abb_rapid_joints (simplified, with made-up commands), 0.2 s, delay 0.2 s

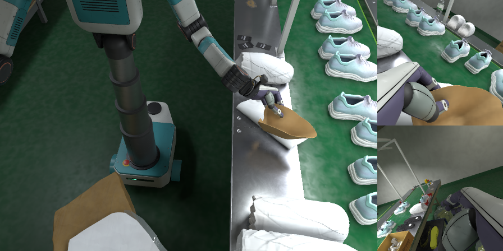R joints 41 20 -6 108 52 -75 59, 598 -98 489, 18 87 -46, 98 -18 4, 93, tips 15 -10 122, 21 103 119, 4 105 123, -13 105 119, -28 101 98. L joints -29 9 38 115 -24 -73 148, 171 612 116, 55 59 -59, 82 -52 24, 0, tips 15 -42 122, 20 -56 121, 4 -52 124, -12 -49 120, -28 -51 106. Torso joints 532. Camera 862 354 919, -60 -6 -80, -10 99 0
T_ROB_R: MoveAbsJ [40.9,19.8,-6.4,107.6,51.9,-74.9,58.9], v10, fine, tool0;
T_ROB_R: g_MoveTo 93.1;
T_ROB_R: Set_thumb [14.8,-9.7,122.0];
T_ROB_R: Set_index [21.3,103.4,119.1];
T_ROB_R: Set_middle [3.9,105.1,122.9];
T_ROB_R: Set_ring [-12.6,105.4,119.5];
T_ROB_R: Set_little [-28.4,101.5,98.4];
T_ROB_L: MoveAbsJ [-29.1,8.7,38.1,114.9,-23.8,-72.8,148.4], v10, fine, tool0;
T_ROB_L: g_MoveTo 0.0;
T_ROB_L: Set_thumb [15.5,-41.7,121.9];
T_ROB_L: Set_index [20.3,-56.3,121.4];
T_ROB_L: Set_middle [4.0,-52.0,123.8];
T_ROB_L: Set_ring [-12.5,-49.0,120.0];
T_ROB_L: Set_little [-27.5,-50.8,106.3];
Set_torso [531.9];

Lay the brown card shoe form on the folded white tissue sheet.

T_ROB_R: MoveAbsJ [41.0,19.8,-6.4,107.6,51.9,-74.9,59.0], v10, fine, tool0;
T_ROB_L: MoveAbsJ [-45.5,6.6,42.8,115.8,-14.6,-53.7,146.8], v400, fine, tool0;
T_ROB_L: g_MoveTo 0.4;
T_ROB_L: Set_thumb [16.9,-56.4,114.9];
T_ROB_L: Set_index [20.1,-50.0,119.9];
T_ROB_L: Set_middle [4.3,-45.7,120.7];
T_ROB_L: Set_ring [-12.4,-49.4,119.8];
T_ROB_L: Set_little [-27.4,-50.7,106.5];
